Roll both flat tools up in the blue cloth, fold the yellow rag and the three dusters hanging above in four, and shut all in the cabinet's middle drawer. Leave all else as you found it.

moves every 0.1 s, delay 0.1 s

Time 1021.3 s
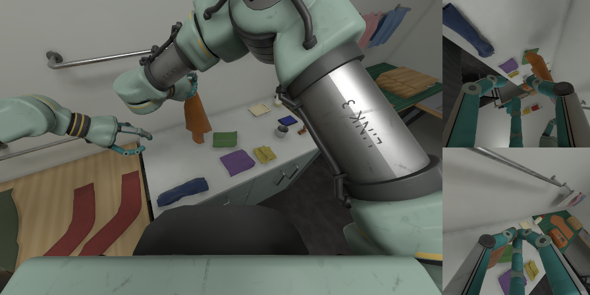C553 R474566366530537588595500468000t500492648i506504648m496505648e517509300 L433596325557575535450497586040t500528647i524486647m476486646e358551248 E500552

hold
hold
hold
hold
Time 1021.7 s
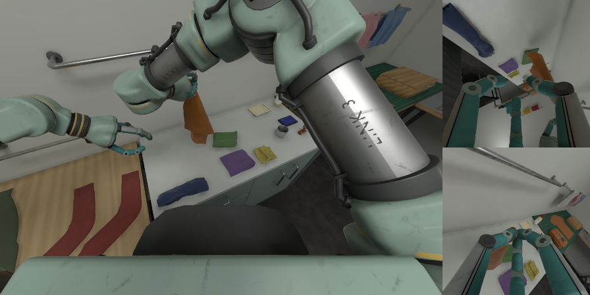C553 R474566366530537588595500468000t500492648i506504648m496505648e517509300 L433596325557575535450497586040t500528647i524486647m476486646e358551248 E500552

hold
hold
hold
hold
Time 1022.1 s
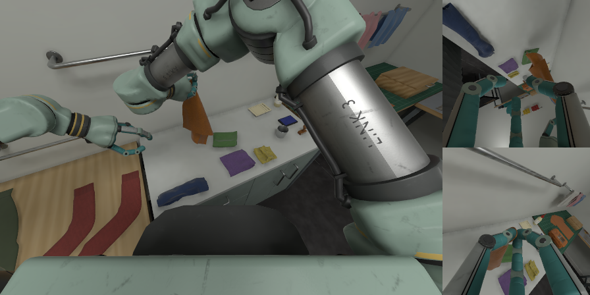C553 R474566366530537588595500468000t500492648i506504648m496505648e517509300 L433596325557575535450497586040t500528647i524486647m476486646e358551248 E500552

hold
hold
hold
hold
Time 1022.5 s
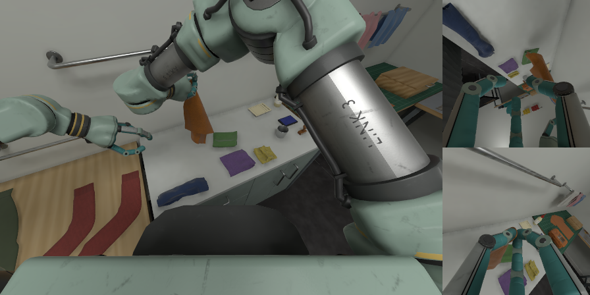C553 R474566366530537588595500468000t500492648i506504648m496505648e517509300 L433596325557575535450497586040t500528647i524486647m476486646e358551248 E500552

hold
hold
hold
hold
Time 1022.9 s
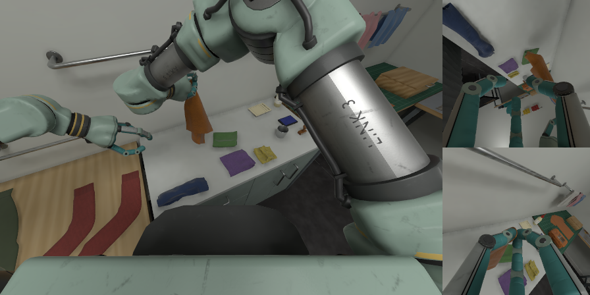C553 R474566366530537588595500468000t500492648i506504648m496505648e517509300 L433596325557575535450497586040t500528647i524486647m476486646e358551248 E500552

hold
hold
hold
hold
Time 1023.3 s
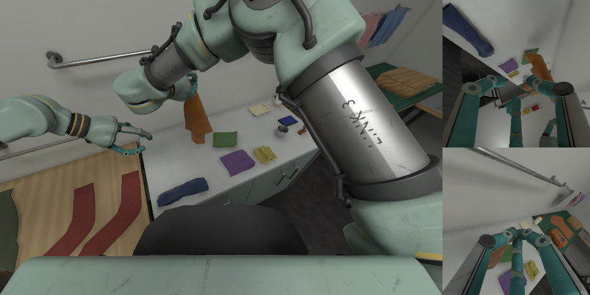C553 R474566366530537588595500468000t500492648i506504648m496505648e517509300 L433596325557575535450497586040t500528647i524486647m476486646e358551248 E500552

hold
hold
hold
hold
